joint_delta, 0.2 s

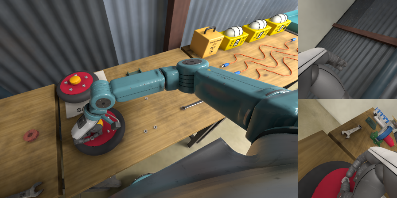R joints 73 12 -88 97 72 -54 -10, 373 100 54, 0 -1 -100, -5 100 -1, 3, tips 17 34 106, 18 62 107, 6 43 73. L joints 32 99 21 133 34 -80 145, 434 438 631, 100 -9 2, -8 -96 -26, 96, tips 15 12 123, 21 -106 124, 4 -106 125. Torso joints 308. Base. Head -25 54. Camera 134 -31 534, 53 -25 -81, -42 -91 0

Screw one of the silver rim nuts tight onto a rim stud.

R510497492486539510453497t501501500i499498500m500500502 L499500500500500500501500 B500500500
